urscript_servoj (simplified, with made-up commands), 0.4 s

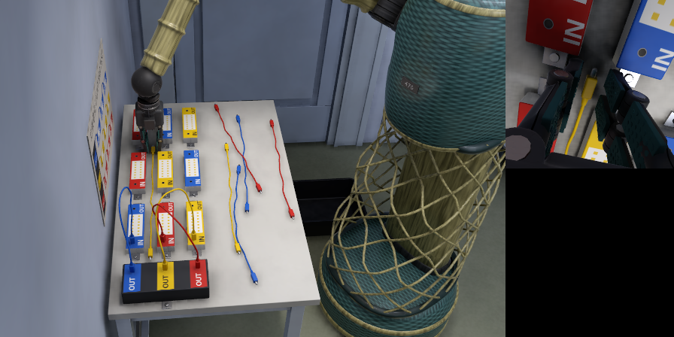R joints 122 36 12 90 -48 -40 -45, 775 -464 30, 0 0 -100, -87 50 0, 26. Torso joints 715. Camera 1385 810 1219, -46 -58 -68, -81 59 4
servoj([2.1207, 0.6248, 0.2072, 1.5626, -0.8393, -0.6971, -0.7868])
rq_move(196)
set_torso([0.715])

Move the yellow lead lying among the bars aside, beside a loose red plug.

servoj([2.1035, 0.6228, 0.2077, 1.5571, -0.8403, -0.6803, -0.7864])
